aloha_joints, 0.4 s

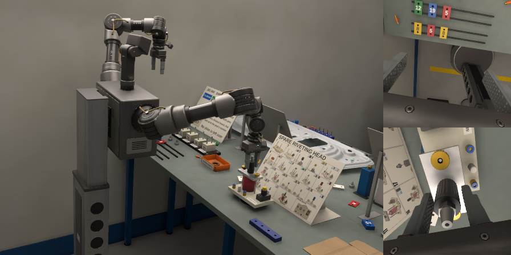R joints 119 38 -128 99 -67 20 53, 542 -339 166, 0 0 -100, -100 -8 0, 42. L joints -7 147 25 102 -84 57 123, 389 419 461, 0 0 -100, 0 -100 0, 110. Torso joints 748. Base. Camera -649 -1840 961, 47 82 -32, 88 -47 7
[-0.127, 2.559, 0.437, 1.779, -1.462, 0.987, 2.141, 1.00, 2.084, 0.658, -2.241, 1.723, -1.176, 0.341, 0.918, 0.38, 0.748, 0.000, 0.000, 0.000]

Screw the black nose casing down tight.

[-0.126, 2.562, 0.435, 1.776, -1.464, 0.990, 2.136, 1.00, 2.091, 0.654, -2.252, 1.721, -1.170, 0.350, -0.026, 0.38, 0.747, 0.000, 0.000, 0.000]
